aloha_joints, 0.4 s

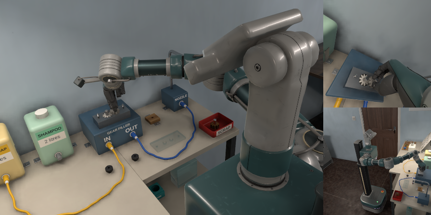R joints 102 13 -97 67 -113 80 -109, 703 -1 946, -1 -5 -100, 96 -27 0, 3, tips 15 37 124, 24 56 125, 6 54 125, -10 43 56, -22 42 51. Torso joints 569. Base. Camera -149 300 1491, 73 -43 -54, -55 -83 -7
[1.780, 0.222, -1.700, 1.163, -1.981, 1.396, -1.896, 0.03, 0.015, 0.037, 0.124, 0.024, 0.056, 0.125, 0.006, 0.054, 0.125, -0.010, 0.043, 0.056, -0.022, 0.042, 0.051, 0.569, 0.000, 0.000, 0.000]

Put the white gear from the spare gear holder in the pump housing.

[1.769, 0.224, -1.707, 1.169, -1.990, 1.385, -1.885, 0.00, 0.016, 0.044, 0.122, 0.022, 0.051, 0.123, 0.006, 0.052, 0.123, -0.011, 0.042, 0.056, -0.021, 0.042, 0.052, 0.569, 0.000, 0.000, 0.000]
